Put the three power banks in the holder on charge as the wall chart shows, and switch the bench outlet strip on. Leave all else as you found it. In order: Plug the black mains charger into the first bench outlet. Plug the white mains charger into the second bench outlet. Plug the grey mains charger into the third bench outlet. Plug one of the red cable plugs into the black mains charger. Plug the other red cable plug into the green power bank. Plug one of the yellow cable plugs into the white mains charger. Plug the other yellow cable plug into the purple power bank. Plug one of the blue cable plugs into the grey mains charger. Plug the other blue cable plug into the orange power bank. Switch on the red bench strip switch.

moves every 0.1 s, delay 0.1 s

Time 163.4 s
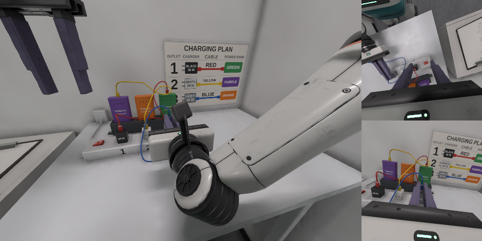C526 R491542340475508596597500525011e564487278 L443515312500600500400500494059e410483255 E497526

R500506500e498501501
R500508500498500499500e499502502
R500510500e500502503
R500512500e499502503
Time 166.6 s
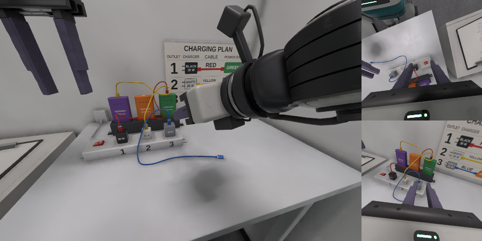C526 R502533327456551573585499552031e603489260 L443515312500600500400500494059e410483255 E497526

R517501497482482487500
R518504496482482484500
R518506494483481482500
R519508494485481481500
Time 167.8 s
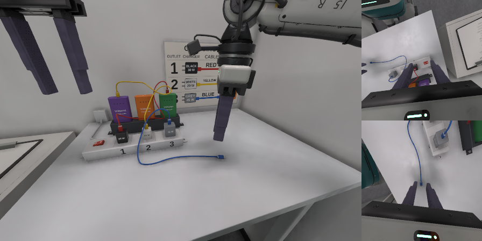C526 R527549321500600500522500597031e589496280 L443515312500600500400500494059e410483255 E497526

R506523497499495493500
R504512498
hold
R500500500500500500500
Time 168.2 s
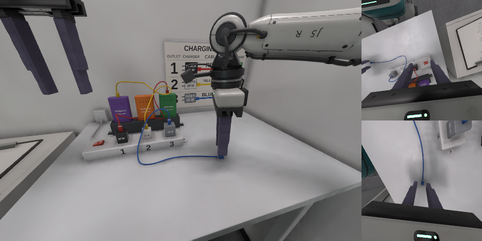C526 R529557319509600499516500599031e588498282 L443515312500600500400500494059e410483255 E497526

hold
hold
hold
R500504501500498500491
R499508501500497500500
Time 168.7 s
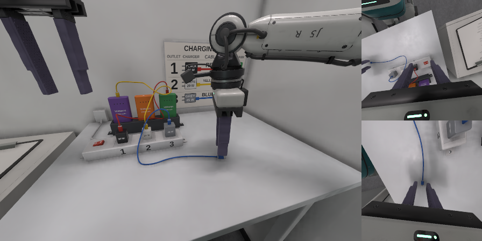C526 R529558319509600499516500599031e588498282 L443515312500600500400500494059e410483255 E497526

R499511502500496500500
R499512502500495501500
R499513501499495501500
R499512501500497500500
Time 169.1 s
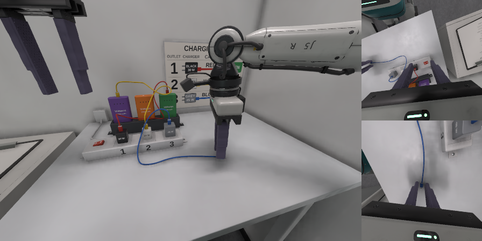C526 R529562320508600499509500600022e588500283 L443515312500600500400500494059e410483255 E497526

R499509501
R500506500
hold
hold
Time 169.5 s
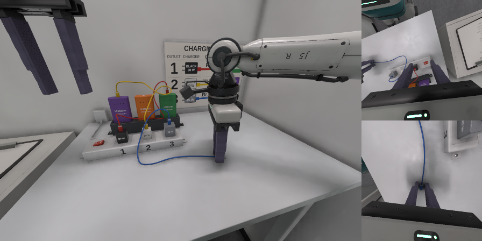C526 R529566320509600500507500600022e589501284 L443515312500600500400500494059e410483255 E497526

R500501500500500500478
hold
hold
hold
hold
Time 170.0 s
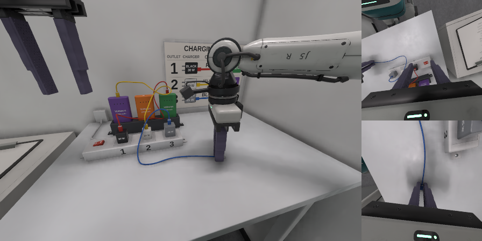C526 R529566320509600499507500600011e589501285 L443515312500600500400500494059e410483255 E497526

hold
R500489501500501502500
R500475501500503504500
R498459500501505507500e505488488
R495450501502507511500e506487486
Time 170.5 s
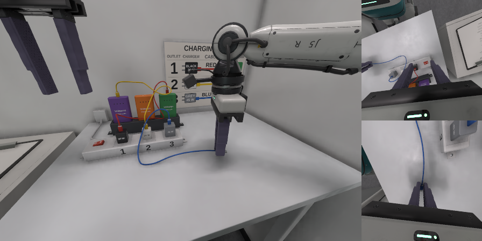C526 R528559320504600499510500599011e590500283 L443515312500600499400500494059e410483255 E497526

R487450503503510516500e509491487
R479458505504512520500e511496489
R473467507505514522500e514499490
R471474508507515522500
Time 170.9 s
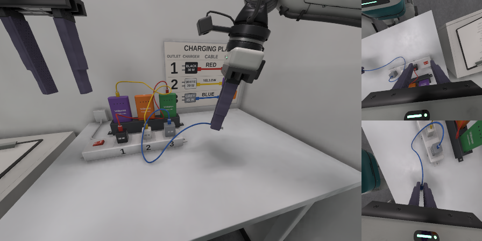C526 R522538322479598506526500597011e593496278 L443515312500600499400500494059e410483255 E497526

R470477508508515522500
R470477508510514522500
R470477507511514521500
R470477508512514520500
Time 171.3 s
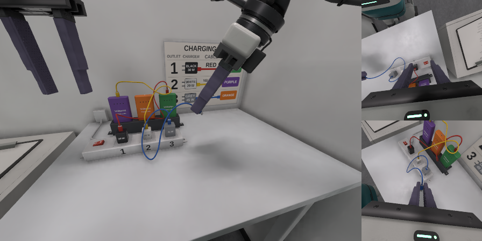C526 R509528325453584526547500588011e600497273 L443515312500600499400500494059e410483255 E497526

R470477509513514519500
R470479510514515519500e503489484
R469484514515515519500e496483484
R468489517516514517500
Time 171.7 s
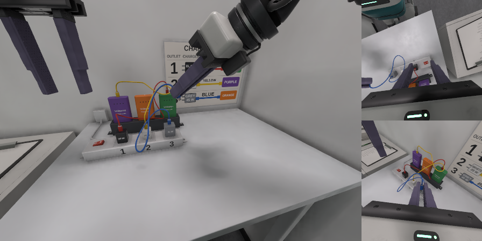C526 R495519330440561553566500575011e604495267 L443515312500600499400500494059e410483255 E497526

R471496519515512514500
R474502520513510511500
R476505523513510510500
R473506528514511510500
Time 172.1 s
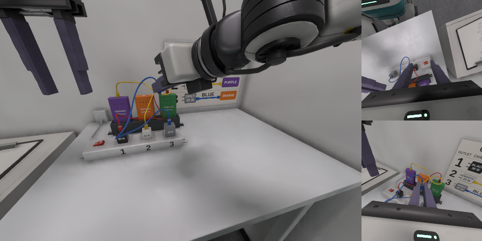C526 R483518338442536573578499563011e595486264 L443516312500600500400500494059e410483255 E497526

R469506532515511511500
R470504535513509510500e457519539
R474503537509506507500e462519530
R482504535505504503500e473516522
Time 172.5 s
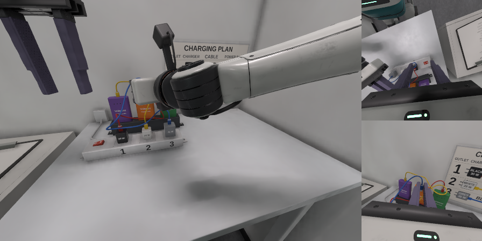C526 R470520352449513585586500551011e577490279 L443515312500600500400500494059e410483255 E497526

R488504530e482512515
R493502522e490508508
R496501513e494505504
R498500506e497502502
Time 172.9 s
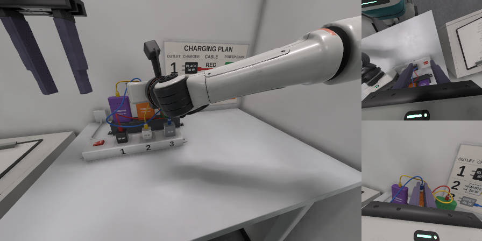C526 R465521363451510587587500549011e568495285 L443515312500600500400500494059e410483255 E497526

R499500503e499501501
R500500501e500500501
Re501500500
hold
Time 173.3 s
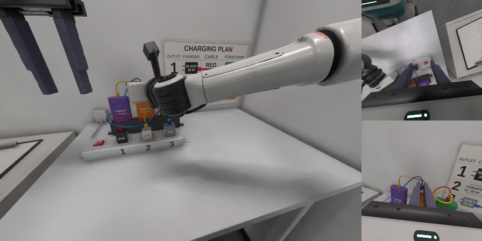C526 R464522364451510587587500549011e567496286 L443515312500600500400500494059e410483255 E497526

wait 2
R501501500
R501503501501500501500
R501504501501501501500
R501505501
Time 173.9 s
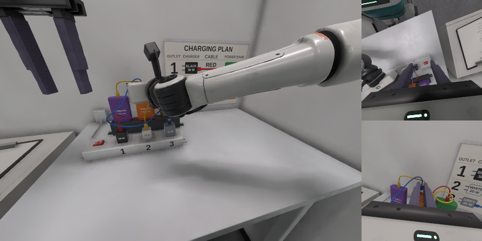C526 R465522364451509587587500549011e567496287 L443515312500600500400500494059e410483255 E497526

R500505500
R500505501
R500505501
R500505500
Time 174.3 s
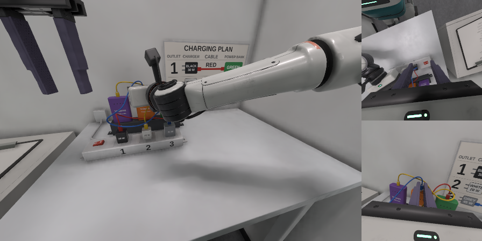C526 R465524365452509587588500548011e567498288 L443515312500600500400500494059e410483255 E497526

R500507500e499499500
R500509500498500499500
R500511500
R500513500497500498500
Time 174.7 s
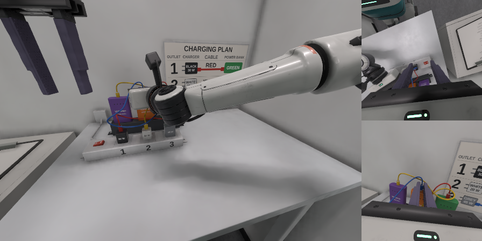C526 R465525365452508588588500548011e567498288 L443515312500600500400500494059e410483255 E497526

R500515500
R500516500496500498500
R500518500495500498500
R500517500
